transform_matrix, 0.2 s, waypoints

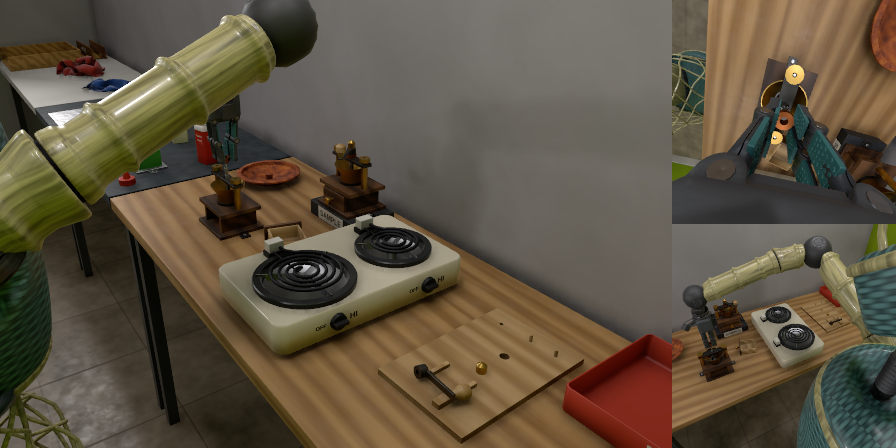R 683 211 195, 0 1 -100, 99 -11 0, 20. Base. Camera 22 -1004 667, 57 69 -44, 77 -64 -1
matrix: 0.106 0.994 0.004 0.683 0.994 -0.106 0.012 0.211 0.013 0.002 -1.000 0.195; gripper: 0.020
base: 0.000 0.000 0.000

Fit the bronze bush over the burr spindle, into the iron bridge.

matrix: 0.106 0.994 0.004 0.683 0.994 -0.106 0.012 0.211 0.013 0.003 -1.000 0.191; gripper: 0.000
